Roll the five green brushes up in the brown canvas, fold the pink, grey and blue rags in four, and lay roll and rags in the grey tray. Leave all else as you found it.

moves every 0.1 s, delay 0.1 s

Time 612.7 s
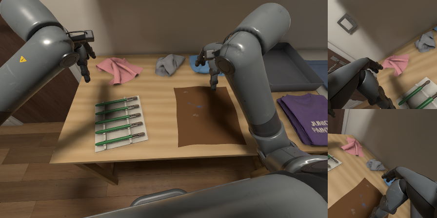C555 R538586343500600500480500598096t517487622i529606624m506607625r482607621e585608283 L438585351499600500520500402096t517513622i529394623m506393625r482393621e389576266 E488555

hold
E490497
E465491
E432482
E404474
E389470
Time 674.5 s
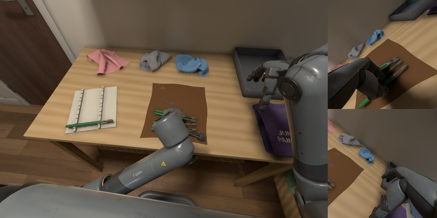C555 R573586325500600500514500599096t517487622i529606623m506607625r482607621e597609252 L514634319500600500487500401008t516470624i524445625m506445624r487449621e440623254 E508555

L501500506
L500500507
L500500507e499499508
L501500505e497498510
L500500503e497498507
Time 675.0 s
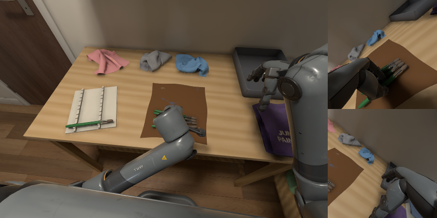C555 R573586325500600500514500599096t517487622i529606623m506607625r482607621e597608252 L514634323500600500488500401008t516470624i524445625m506446624r487449621e440623257 E508555

L500500501
hold
hold
hold
Lt501494499i500504499r500501499
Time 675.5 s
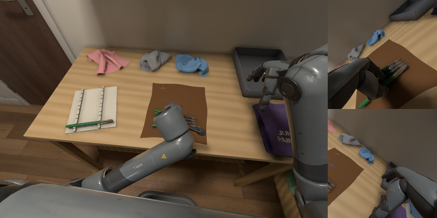C555 R573586325500600500514500599096t517487622i529606623m506607625r482607621e597609252 L514634323500600500488500401008t516470624i524445625m506446624r487449621e440622258 E508555

Lt500499500i500501500r500501500
Lt500501500i500499500m500499500r500499500
Lt500501500i500499500m500498500r500498500
Lt500502500i500498500m500497500r500497500
Lt500502499i500497499m500496500r500497500
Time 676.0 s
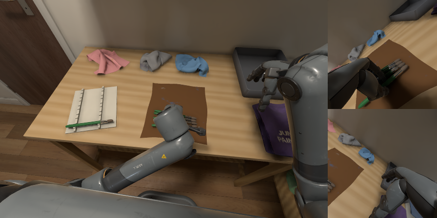C555 R573586325500600500514500599096t517487622i529606623m506607625r482607621e597609252 L514634323500600500488500401012t516472624i524443625m506444624r487447621e440622258 E508555

Lt500504499i500496499m500495500r500496500
Lt500502500i500497500m500495501
Lt500499500
hold
Lm500498500
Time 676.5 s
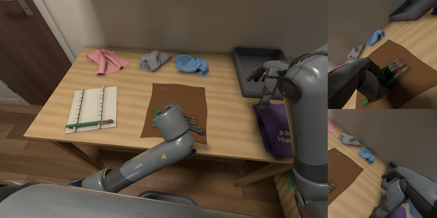C555 R573586325500600500514500599096t517487622i529606623m506607625r482607621e597609252 L514634323500600500487500401018t516474623i525440625m506439624r487443621e440622258 E508555

Lm500499500
hold
hold
hold
Lm500501500
hold
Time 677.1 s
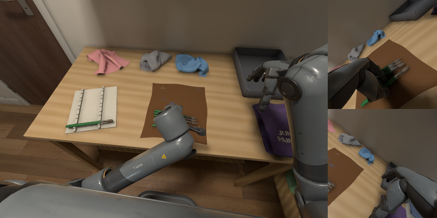C555 R573586325500600500514500599096t517487622i529606623m506607625r482607621e597609252 L514634323500600500488500401018t516473623i525440625m506438624r487443621e440622258 E508555

hold
hold
L500495500
L500490500
L500489500t500499500i500496500m500498500r500496500
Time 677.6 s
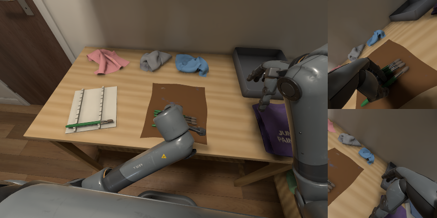C555 R573586325500600500514500599096t517487622i529606623m506607625r482607621e598609252 L514633323500600500487500401017t516473623i525440625m506439624r487443621e441622258 E508555

L500490500m500497500r499493500
L500493500t501498500
hold
hold
hold
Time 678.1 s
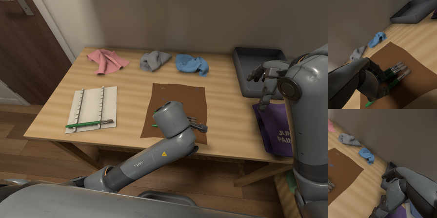C555 R573586325500600500514500599096t517487622i529606623m506607625r482607621e597609252 L514629323500600500488500401018t517471623i525436625m506436624r486436621e442622259 E508555

R500499500
R500497500e500497500 Le498497500
R500493500e500493500 L500501500e497493498
R500490500e500489499 Le496490496
R500487500e500487499 Le495487495
R500484500e500484499 Le494484495
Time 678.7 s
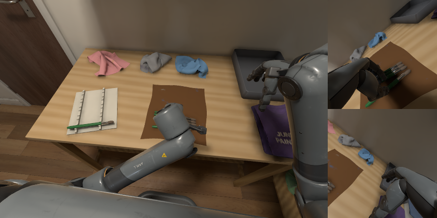C555 R573586325500600500514500599096t517487622i529606623m506607625r482607621e598608252 L514633323500600500488500401018t517471623i525436625m506436624r486436621e440622258 E508555

R500483500e500482499 L500501500e494482494
R500481500e500481499 Le494481494
R500481499e500481500 Le494480495
R500480499e500481500 Le495480495
R499480500e500480500 L500500500e495480495
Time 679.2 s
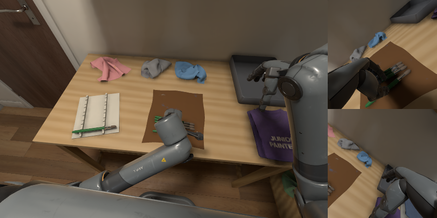C555 R574586325500600500514500599096t517487622i529606623m506607625r482607621e598608252 L514644323500600500487500401018t517471623i525436625m506436624r486436621e437623255 E508555

R499482500e500481499 Le496481496
R500484500e500483499 Le496483497
R500486500e500486500 Le497485498
R500488500e500488500 L500499500e498488498
R500491500e500491500 Le499491498
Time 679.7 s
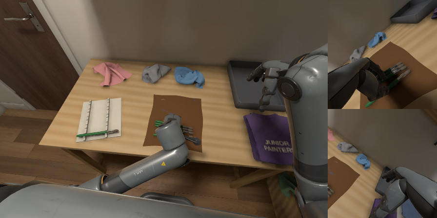C555 R573586325500600500514500599096t517487622i529606623m506607625r482607621e598608252 L514653323500600500487500401018t517471623i525436625m506436624r486436621e435622253 E508555

R500495500e500495500
hold
hold
L493493502500501500500t500501500i500499500m500498500r500498500
R500499500 L485487503500502500500t500505500i501495500m500494500r499494500
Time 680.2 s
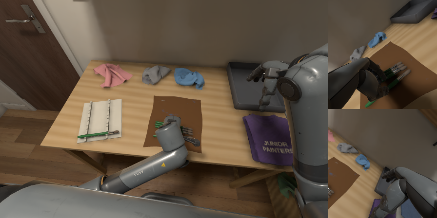C555 R573586325499600500514500599096t517487622i529606623m506607625r482607621e597608252 L513653323500600500487500401019t517471623i525436625m506436624r486435621e434622253 E508555

L483486503500502500500
L481487503
L471491502500499500500r500499500
L460496501499497500500
L455499499500496500500e469490482
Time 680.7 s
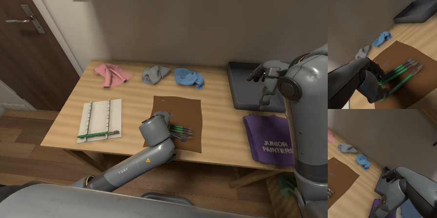C555 R573586325499600500514500599096t517487622i529606623m506607625r482607621e597608252 L498648324500600500487500401029t517476623i526431625m506430624r485430621e424620249 E508555

L454499499500495500500e469488481
L455498499500495500500e472486480
L455498499500495500500
L455499499500495501500
L455499499500496501500
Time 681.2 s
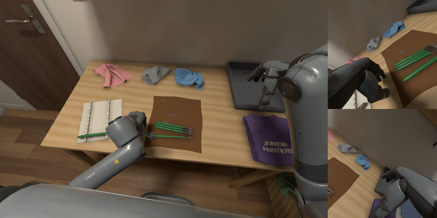C555 R573586325499600500514500599096t517487622i529606623m506607625r482607621e597609252 L473647324500600500496500400029t517476623i526431625m506430624r485430621e409612237 E508555

L455499499500496500500
L455499499500495500500
L455498499500495501500e481479480
L455498499500495501500e482478481
L455498499500495500500
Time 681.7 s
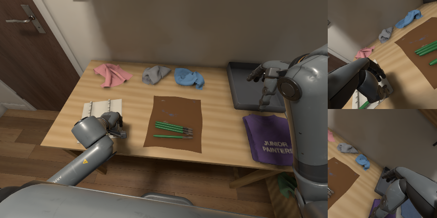C555 R573586325499600500514500599096t517487622i529606623m506607625r482607621e598609252 L449646323500600499504499400029t517476623i526431625m506430624r485430621e398601225 E508555

L456500499500495500500
L466504501
L476509503500498501500
L480511503
L482512503500499501500
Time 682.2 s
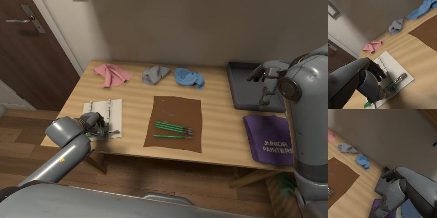C555 R573586325499600500514500599096t517487622i529606623m506607625r482607621e598608252 L431649324500600499510499400029t517476623i526431625m506430624r485430621e394594219 E508555

L489513501
L497513500
L500514500
L501512501
L501508500
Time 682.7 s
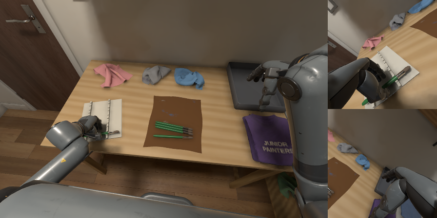C555 R573586325500600500514500599096t517487622i529606623m506607625r482607621e598608252 L428656325500600499510499400029t517476623i526431625m506430624r485430621e396596219 E508555

hold
hold
hold
Lt500495500i500505500m500504500r500505500
hold
Li500505500r500505500
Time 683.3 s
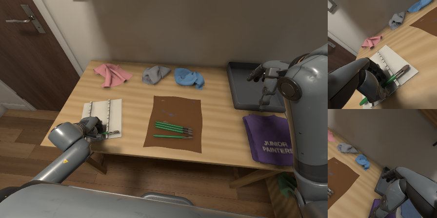C555 R573586325500600500514500599096t517487622i529606623m506607625r482607621e598608252 L428657325500600499510499401022t517472623i525434625m506433624r486434621e396596218 E508555

Lt500497500i500505500m500504500r500505500
Lt500497500i500505500m500504500r500505500
Lt500497500i499505500m500504500r500505500
Lt500496500i499505500m500504500r500505500
Lt500496500i499505500m500504500r500505500
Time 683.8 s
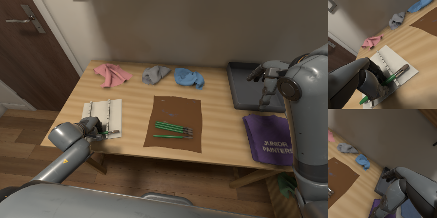C555 R573586325500600500514500599096t517487622i529606623m506607625r482607621e598608252 L428657325500600499510499401012t517468623i525441625m506439624r486441621e396596218 E508555

Lt500501500i500501499m500504500r500505500
Li500500499m500504500r500505500
Lm500504501r500500499
Lm500504500r500499500
Lt500499500m500500499r500501500
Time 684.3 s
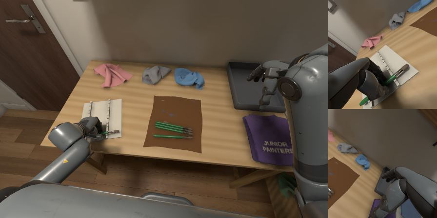C555 R573586325500600500514500599096t517487622i529606623m506607625r482607621e598608252 L428657325500600499510499401011t517470624i525442624m506444625r487444621e396596218 E508555

Lt500494499i500502500m500500499r500501500
Lt501490498i500504499m500501499r500502499
Lm500502499r500502499
Li500504499m500504499
hold
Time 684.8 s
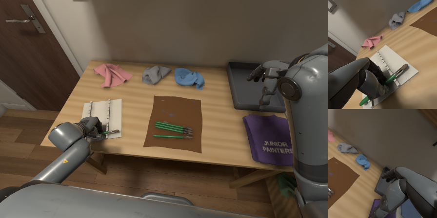C555 R573586325500600500514500599096t517487622i529606623m506607625r482607621e598608252 L428657325500600499510499401008t517467624i524442625m506443624r487445621e396596218 E508555

hold
hold
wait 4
L500496500e497497500
L500492500e495495500
L500490500
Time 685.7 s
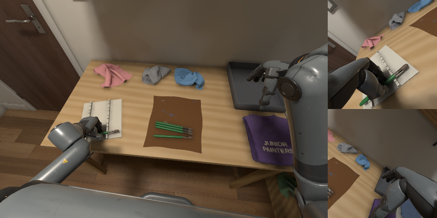C555 R573586325500600500514500599096t517487622i529606623m506607625r482607621e598608252 L428656325500600499510500400008t517468624i524442625m506444625r487446621e395595219 E508555

L501490500
L505489499
L509489497
L512489497500501500500
L515489497500502500500
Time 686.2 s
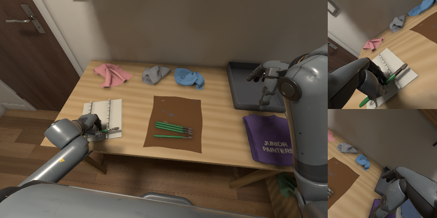C555 R573586325500600500514500599096t517487622i529606623m506607625r482607621e598608252 L431650324500600499510499400008t517468624i524442625m506444625r487446621e395595219 E508555

L526494496500503500500
L539499496500504500500
L545501496500504500500
L546501495500504499500
L545501495500504499500e512517515
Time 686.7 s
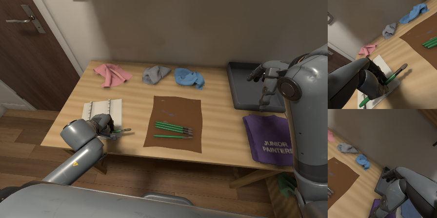C555 R573586325500600500514500599096t517487622i529606623m506607625r482607621e598608252 L450648322500600500504500400008t517468624i524442625m506444625r487446621e400603224 E508555

L544501495500505500500t500492498i500505498r500500501
L545501495500505500500
L545501495500504499500
L545501495500504499500r500503499
L545501495499505500500
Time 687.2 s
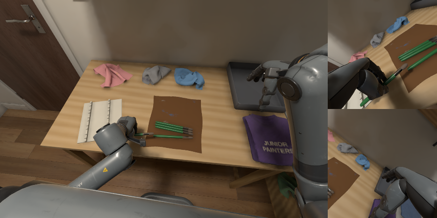C555 R573586325500600500514500599096t517487622i529606623m506607625r482607621e598608252 L474649319500600500496500400008t517468624i524443624m506444625r487445622e410613233 E508555

L545501495499505500500
L545501495500504499500
L545501495500504499500e525512517
L543501494500504500500e525511518
L535505496500503500500
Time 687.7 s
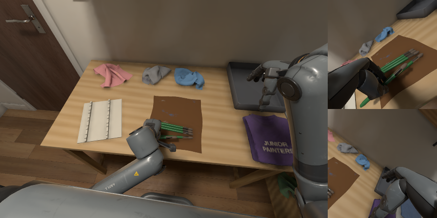C555 R573586325500600500514500599096t517487622i529606623m506607625r482607621e598609252 L499650316500600500487500401008t517468624i524443624m506444625r487446621e425621242 E508555

L527510497
L523512497
L521511498
L513507499
hold
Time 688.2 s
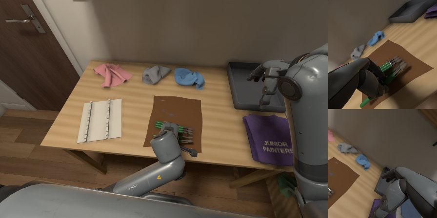C555 R573586325500600500514500599096t517487622i529606623m506607625r482607621e598608252 L513655314500600500486500401008t517468624i524443624m506444625r487446621e434623245 E508555

hold
hold
hold
L500505500500502500500
L500509500500503500500
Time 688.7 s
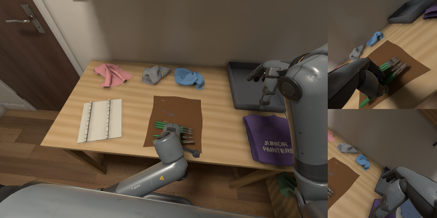C555 R573586325500600500514500599096t517487622i529606623m506607625r482607621e598608252 L513655314500600500485500401008t517468624i524443624m506444625r487446621e433623245 E508555

L499509500500502500500
L500506500
L500503502
L501501505
L501500506
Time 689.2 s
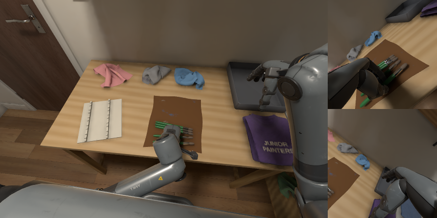C555 R573586325500600500514500599096t517487622i529606623m506607625r482607621e598608252 L513659315500600500483500401008t517468624i524443624m506444625r487446621e433623246 E508555

L501500505
L500500505
L500499506
L501499506
L501500506
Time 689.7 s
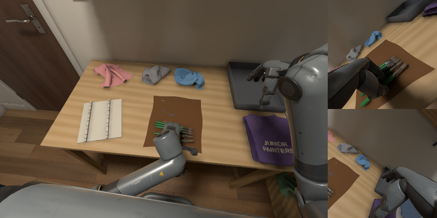C555 R573586325500600500514500599096t517487622i529606623m506607625r482607621e598608252 L514659318500600500483500401008t517468624i524443624m506444625r487446621e434623248 E508555

L500500505
L500501505
hold
hold
hold
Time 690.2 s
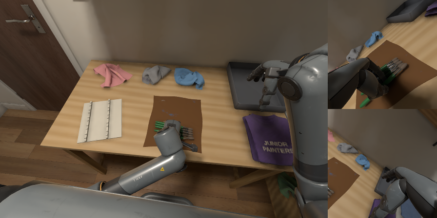C555 R573586325500600500514500599096t517487622i529606623m506607625r482607621e598608252 L514658320500600500483500401008t517468624i524443624m506445624r487447621e435623249 E508555

L500500500
Lt500495498i500502499m500502499r500501500
Lt500499500i500501500m500501500r500501500
Lt500501500i500499500m500499500r500499500
Lt500501500i500498500m500498500r500498500
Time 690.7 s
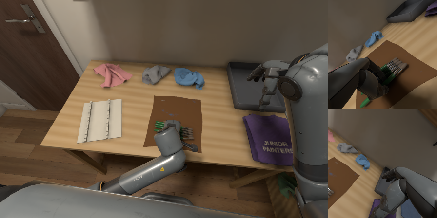C555 R573586325500600500514500599096t517487622i529606623m506607625r482607621e598608252 L514658320500600500483500401009t517469624i524442624m506444625r487447622e434623249 E508555

Lt500501500i500498500m500497500r500497500
Lt500502500i500497500m500497500r500497500
Lt500503500i500496500m500495500r500496500
Lt500502500
hold
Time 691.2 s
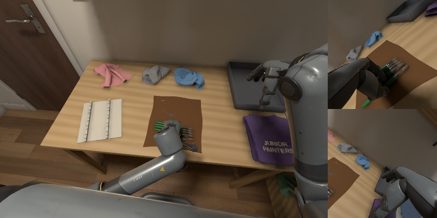C555 R573586325500600500514500599096t517487622i529606623m506607625r482607621e598608252 L514658320500600500483500401016t517472624i525439624m506440624r486442621e435623249 E508555

Lm500498500
hold
hold
Lm500499501
hold
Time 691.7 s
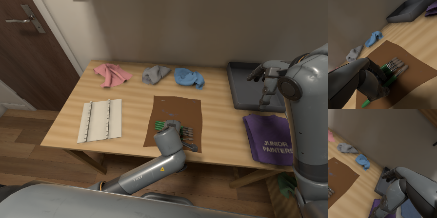C555 R573586325500600500514500599096t517487622i529606623m506607625r482607621e598608252 L514658320500600500483500401018t517472624i525437624m506438624r486441621e435623249 E508555

Lm500500501
hold
hold
hold
L500496500
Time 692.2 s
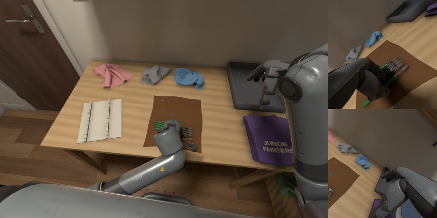C555 R573586325500600500514500599096t517487622i529606623m506607625r482607621e598608252 L514658320500600500483500401018t517472624i525437624m506439625r486441621e435623249 E508555

L500491500
L500488500t500499500m500498500r500496500
L500489500r499494500e499499504
L500493500t500498500i500499501
hold
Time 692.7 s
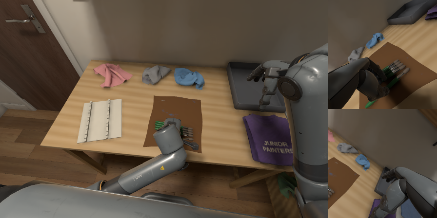C555 R573586325499600500514500599096t517487622i529606623m506607625r482607621e597608252 L514654320500600500483500401018t517472624i525437624m506437625r486437621e435623250 E508555

Li500499500
hold
Lt500501500i500498500m500498500r500499499
L500500501t500507500i501493500m500492500r499494499
L500499502t500511500i501489500m500489500r499491500
L500498502r499491500
